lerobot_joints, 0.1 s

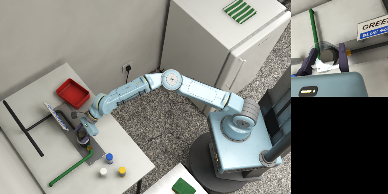R joints 29 74 71 54 132 -39 0, 872 -7 119, 70 35 -62, 45 -89 0, 54. Torso joints 460. Base. Camera 707 642 1583, -11 -48 -87, -99 13 5
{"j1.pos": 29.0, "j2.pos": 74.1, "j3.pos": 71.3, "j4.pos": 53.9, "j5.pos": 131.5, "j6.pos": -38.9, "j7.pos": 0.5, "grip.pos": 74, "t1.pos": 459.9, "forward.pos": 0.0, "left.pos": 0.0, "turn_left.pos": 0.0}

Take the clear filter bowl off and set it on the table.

{"j1.pos": 29.1, "j2.pos": 74.1, "j3.pos": 71.5, "j4.pos": 54.2, "j5.pos": 131.5, "j6.pos": -38.8, "j7.pos": 0.1, "grip.pos": 62, "t1.pos": 459.9, "forward.pos": 0.0, "left.pos": 0.0, "turn_left.pos": 0.0}
